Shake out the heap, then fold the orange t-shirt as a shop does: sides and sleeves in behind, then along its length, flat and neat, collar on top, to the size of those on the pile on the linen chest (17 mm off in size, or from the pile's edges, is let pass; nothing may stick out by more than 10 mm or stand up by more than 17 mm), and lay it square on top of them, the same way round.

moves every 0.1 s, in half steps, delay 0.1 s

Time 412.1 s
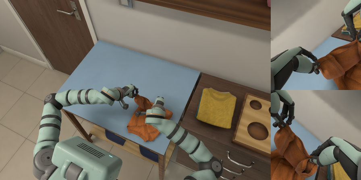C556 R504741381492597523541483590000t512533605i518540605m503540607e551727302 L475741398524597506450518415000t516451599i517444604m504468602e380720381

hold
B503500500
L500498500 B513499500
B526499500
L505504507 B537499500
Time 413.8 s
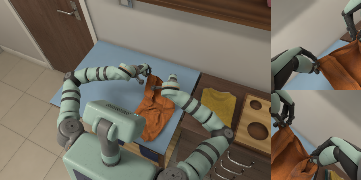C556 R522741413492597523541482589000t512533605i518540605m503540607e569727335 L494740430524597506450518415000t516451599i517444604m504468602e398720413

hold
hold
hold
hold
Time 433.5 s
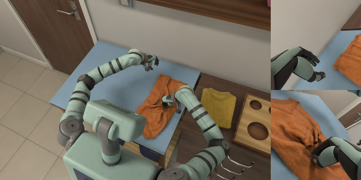C556 R519780401505600497415506552000t514539601i518548605m504546604e568746327 L503759460515599500433511427028t513481605i518440606m503441605e413727413

hold
R500498498499500496500
R500494500497502494500
R498490502495502491500
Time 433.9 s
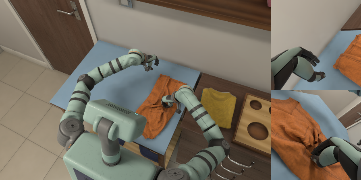C556 R519779401507600496415508552000t514539601i518548605m506546605e568744328 L503759460515599500433511427028t513481605i518440606m503441605e413727413

R496484501495500491500
R494482503495500491500m498489494
R490482503495500491500
R487484504495500491500i498477488
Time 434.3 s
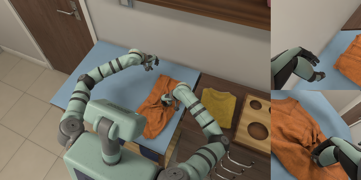C556 R519777402512599493416514552000t514539601i518548605m505546605e567741331 L503759460515599501433511427028t513481605i518440606m503441605e413727413

R487486504497500494500
R492490501
hold
hold
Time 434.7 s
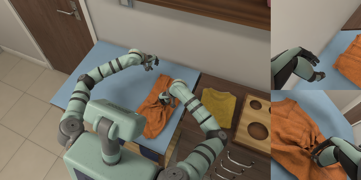C556 R517775403517598490417520552000t513540601i518548605m502544604e565738335 L503759460515599500433511427028t513481605i518440606m503441605e413727413

hold
hold
hold
L494498485498498500500
R500498498502500502500t503519490i498481492m502493497 L488498470
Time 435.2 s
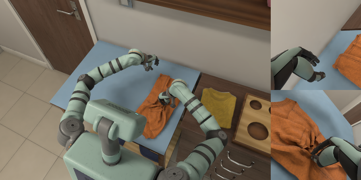C556 R517775403517598490417519552000t513540601i518548605m502544604e565738335 L503759459515599500433510426028t513481605i518440606m503441605e413727413

R500496498501500504500t502513494i498486494m502496498 L484498457496496499500
R500496498501500504500t501508497i499489496m502497499 L481498449494494499500
R502498498503500504500t501505499i499491497m501498499 L480500441494492499500
R503498496503500504500t501503499i500493497m501498499 L482504439494492499500
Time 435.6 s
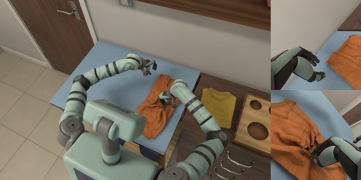C556 R517775403514599491416516552000t513539602i518548605m503545605e566739334 L500759450516599498436509424028t513481605i518440606m503441605e407728413

R503498496503500506500t500501500i499494498 L484504439494492499500
R503498496503500506500t501500500m501498499 L484504439494492499500
R503498496503500504500t500500501i499495499 L486508440494494499500
R503498496503500504500t500500501m500499500 L490512438494494499500
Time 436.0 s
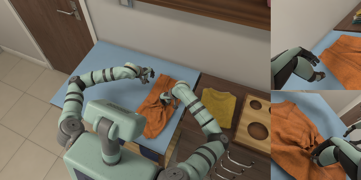C556 R517775403510599494416511552000t513537603i518548605m504545605e567741332 L496761436517598495441506419028t513481605i518440606m503441605e401729412

R503498496503500506500i500497499 L492518436494492499500
R501498496503500506500i500496499m500498500 L494524437494492499500
R501500496505500505500 L498532443494492499500
R503502496505498505500 L498538451496492499500
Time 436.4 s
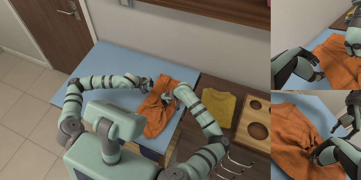C556 R517775403505600496415506553000t513535604i518547606m504545605e567742330 L495766423519598492446504416028t513481605i518440606m503441605e399732412

R503500496503500506500m500498499 L501542466496496499500
R503500496503500506500 L503542480498498500500
R503502496 L501538490
R503500496502500502500 L501530494
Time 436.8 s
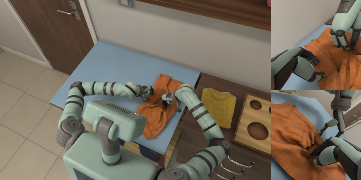C556 R518776402501600499415501552000t513535604i518546606m504544605e568745328 L495776417519598491449502414028t513481605i518440606m503441605e400738410

R501498496502500502500 L501514496
hold
R500498498
Lm500499500
hold
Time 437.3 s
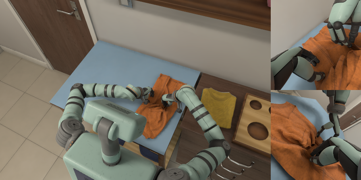C556 R518777402500600500415500552000t513535604i518546606m504544605e568746327 L495779416519598491449502414028t513481605i518440606m503440605e400741409

hold
L500498498
L500500498
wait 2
L498500500m500500501
L496502499
L494502501
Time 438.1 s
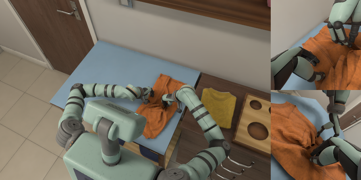C556 R518777402500600500415500552000t513535604i518546606m504544605e568746327 L495779416519598491449502414028t513481605i518440606m504441605e400741409

L492502503
L490502503m500499501
L492502503
L492504503
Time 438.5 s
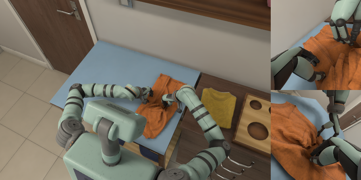C556 R518777402500600500415500552000t513535604i518546606m504544605e568746327 L494779417519598491449502414027t514481605i518440606m504441605e398741409

L492504503t499501500
L492504503m499498501
L492506503t498501500
L490506503
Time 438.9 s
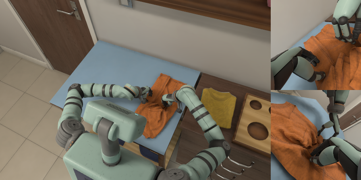C556 R518777402500600500415500552000t513535604i518546606m504544605e568746327 L492779418519598491449503414028t514481605i518440606m504441605e397740409

L490506503m499497501
L490506503
L489504505t497501500
hold
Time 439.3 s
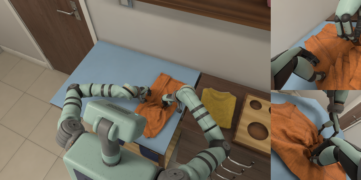C556 R518777402500600500415500552000t513535604i518546606m504544605e568746327 L491779419519598492449503414028t514481604i518440606m503441605e395740408

hold
hold
Lt497501500
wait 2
R500494498
R502492498
R504490497 Lm500497501
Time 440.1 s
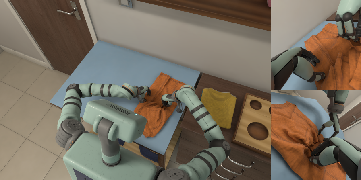C556 R518776402500600500415500552000t513535604i518546606m504544605e568745327 L490779419519598491449503414028t513481604i518440606m503440605e395740408

R504488497
R504486497
R504486497
R504488497
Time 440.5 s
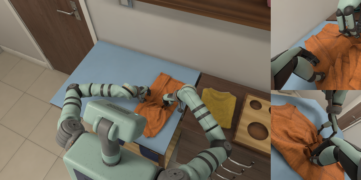C556 R520774401500600500415500552000t513535604i518546606m504544605e570744326 L490779419519598491449503414028t513481604i518440606m503440605e395740408

R504488497
R504486497
R503488496
R503490496
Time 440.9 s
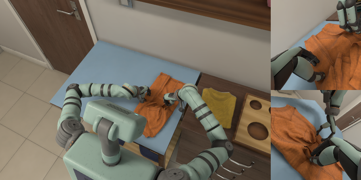C556 R521772401500600500415500552000t513535604i518546606m504544605e571743326 L490779419519598491449502414028t513481604i518440606m504440605e395740408

R500492498
hold
hold
R500498500
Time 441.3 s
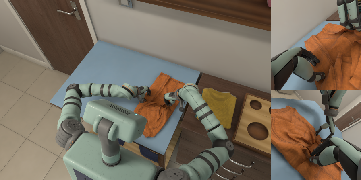C556 R521771401500600500415500552000t513535604i518546606m504544605e571742326 L490779419519598491449502414028t513481604i518440606m504440605e395740408

hold
R498496500t501505498i500495498m500498499
R494496501t501510496i499492497m500496498 L496498499
R492496503t501512495i499490496m500495498 L496492499498500502500
R489496505 L496484501
R485496504 L494476501t500501500
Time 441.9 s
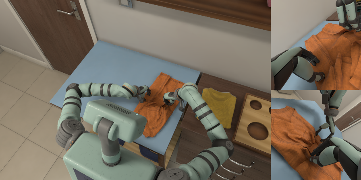C556 R520771401500600500415500552000t513535604i518546605m503543605e570742327 L490778419519598490449501414030t511481604i518440606m503438606e395738409

R483498506 L492472501502504498500t502500500m500501499
R483498506500502498500 L492472503504508499500m500502499
R483500506 L489474509504508499500
R485502508498500498500 L487474510504508497500
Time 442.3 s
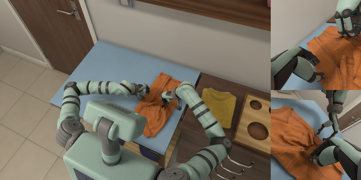C556 R517771403501600500415501553000t513535604i518546605m503543605e568742329 L488773420519598492446503416029t512482604i518440606m503439605e392735409

R485502508 L485476510504508497500m500501500
R485502506498500498500 L485476510504508497500t500499500
R485502506 L485478510504510497500
R485504506500500498500 L487480510504510499500
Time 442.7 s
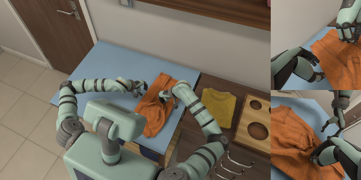C556 R514772405502600498415503553000t513535604i518546605m503543605e566742332 L485769423521598493441507419029t512482604i518440606m503440605e388733409

R485504506501500496500 L486482512504510499500
R487504506498500498500 L484482512504510499500
R487506506498500498500 L485484510504510501500
R485506504 L487484510504508501500
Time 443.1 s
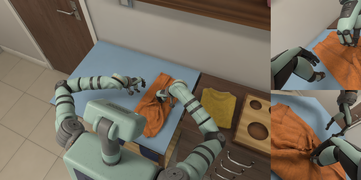C556 R511773407504600497415505553000t513535604i518546605m503543605e564741335 L482765426522597495435510424028t513481604i518440606m503440605e383730408

R487506504500500498500 L488486511504508499500
R490504503 L489490509504508499500
R492504501 L489492505504506501500
R496502501498500498500 L494492503502504500500
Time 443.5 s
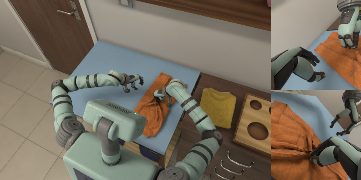C556 R508775408505600497415506552000t513535604i518546605m503543605e561742337 L479763429522598496431513429028t513481604i518440606m503440605e379727407

hold
R500498498500500500500
hold
hold
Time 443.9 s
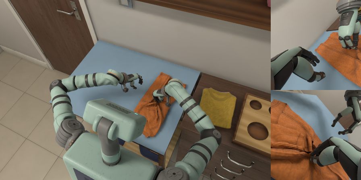C556 R507776409506600496415507552000t513535604i518546605m503543605e561742337 L478762429522598497429513431028t513481604i518440606m503440605e378727406

hold
hold
L500498498
L502498498
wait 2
R496496499
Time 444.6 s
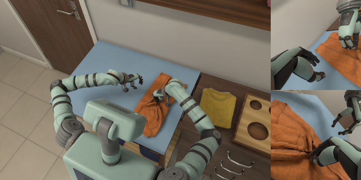C556 R507776409506600496415507552000t513535604i518546605m503543605e561742337 L479762429522598497429513430028t513481604i518440606m503440605e378727406

R492496501
R490498503500500498500
R487498504
R488500502498500498500
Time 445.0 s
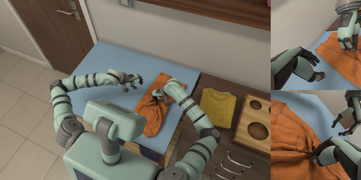C556 R506776410507600496415508552000t513535604i518546605m503543605e559742338 L479762429522598497429513430028t513481604i518440606m503440605e378727406

R492502503498500498500
R494502501
R494502499500500498500
hold
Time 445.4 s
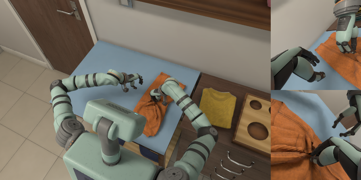C556 R504777411508600495415510552000t513535604i518546605m503543605e557741340 L479762429522598497429513430028t513481604i518440606m503440605e378727406

R498498498500500500500
hold
hold
R498496500i499491496m501497498
R496496501t501501499i500501499m500506500
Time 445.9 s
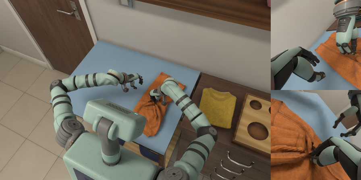C556 R503777411509599495415510552000t513535604i518546605m503543605e557741341 L479762429522598497429513430028t513481604i518440606m503440605e378727407

R494496503t500481502i500519502m500521502
R494496503t500466501i500529501m500530501
R494494501t500467501i500527500m500529500
R494490499t500479499i500517498m500517499
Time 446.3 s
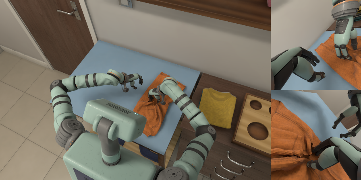C556 R502777412509599495415510552040t513514606i518567607m503566607e556741342 L479762429522598497429513430028t513481604i518440606m503440605e378727407

R496486499502500502500m500508499
R498482498
R501476496502500502500
R505466493501500504500
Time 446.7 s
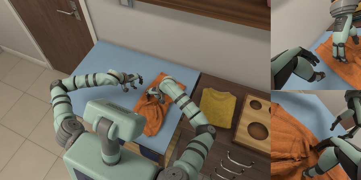C556 R501773412507600496415508552066t513500605i518578605m503578605e556740342 L479762429522598497429513430028t513481604i518440606m503440605e378727406

R510458489503500506500
R514454486503500506500
R519458480503498504500
R528464473502496502500
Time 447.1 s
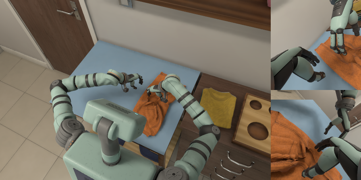C556 R504765410503600498415504552066t513500605i518578605m503579605e561737340 L479762429522598497429513430028t513481604i518440606m503440605e378727406

R541466463502496502500
R551468454501496504500e542498461
R558474447499496504500e545500454
R564478444500496502500e545496448
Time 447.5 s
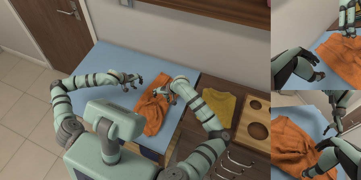C556 R514758400501600500413501549066t513500605i518578605m503579605e570735331 L479762429522598497429513430028t513481604i518440606m503440605e378727407

R566482444500496502500e542496443
R566488444500494502500
R564494446500494500500
R561496450498494500500
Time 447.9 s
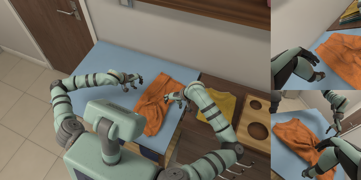C556 R528756389500600501411500546066t513500605i518578605m503579605e579734317 L479762429522598497429513430028t513481604i518440606m503440605e378727406

R565498450498492500500
R565500450500492500500
R565502450498494500500
R567502449498494500500
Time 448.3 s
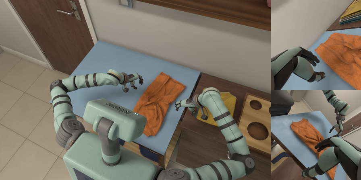C556 R541756379500600501409499542066t513500605i518578605m503579605e584733307 L479762429522598497429513431028t513481604i518440606m503440605e378727407

R565502450500492500500
R563502452498492500500
R558504455498494500500
R554506459500494498500
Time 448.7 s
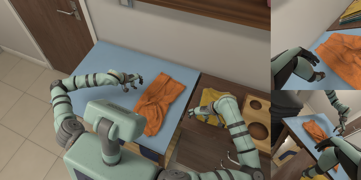C556 R557757368499600500407499537066t513500605i518578605m503579605e588730291 L479762429522598497429513430028t513481604i518440606m503440605e378727407

R549508466500494498500
R542512473e500506482
R533526480498498500500
R530536488
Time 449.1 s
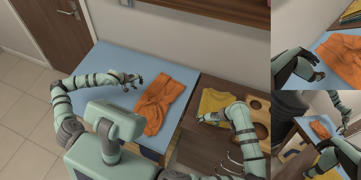C556 R567762362500600500406499534066t513500605i518578605m503579605e588731285 L479762429521598497429513430028t513481604i518440606m503440605e379727407

R523534495
R515526496
R506514497
R500502498
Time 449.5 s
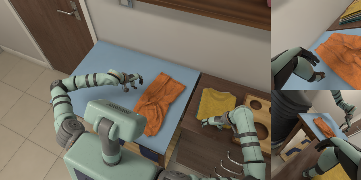C556 R571768361499600500406500534066t513500605i518578605m503579605e588733284 L479762429521598497429513430028t513481604i518440606m503440605e379727407

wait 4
R498496500
hold
R498498500
hold
hold
R498496500
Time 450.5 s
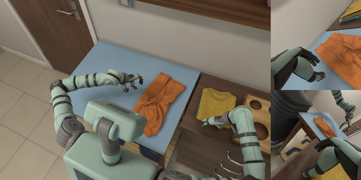C556 R571768361500600500406500534066t513500605i518578605m503579605e588733285 L479762429521598497429513430028t513481604i518440606m503440605e379727407

R500496502500498500500
R500496502500496500500
R501496504500496500500
R501496506500496500500
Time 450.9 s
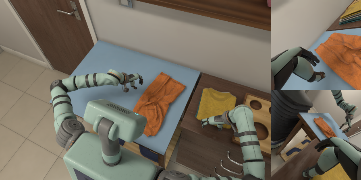C556 R571768362500600500405500532066t513500605i518578605m503579605e588733286 L479762429521598497429513430028t513481604i518440606m503440605e379727407

R499496508500496498500
R499498508500496498500
R501498508
R501496508
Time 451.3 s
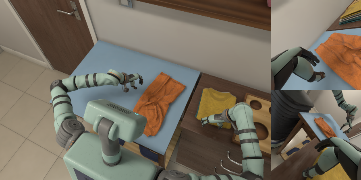C556 R571768364500600500404500529066t513500605i518578605m503579605e587734288 L479762429521598497429513430028t513481604i518440606m503440605e379727407

R499496508
R499498510
R498498512
R498496512
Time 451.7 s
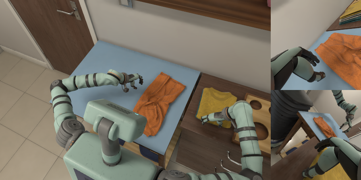C556 R571768367500600500404500529066t513500605i518578605m503579605e587734291 L479762429521598497429513430028t513481604i518440606m503440605e379727407

R499496510
R499496508
R497496508
hold
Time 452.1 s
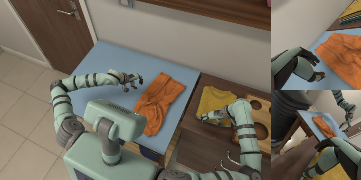C556 R571768369500600500404500529066t513500605i518578605m503579605e587734294 L479762429521598497429513430028t513481604i518440606m503440605e379727407

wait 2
R500498500
R500498502
R499498504
R499498506502500500500
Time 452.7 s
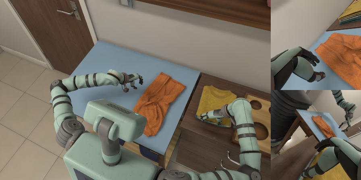C556 R571768370500600500404500529066t513500605i518578605m503579605e587734295 L479762429521598497429513430028t513481604i518440606m503440605e379727407

R499498506
R499498504
hold
hold
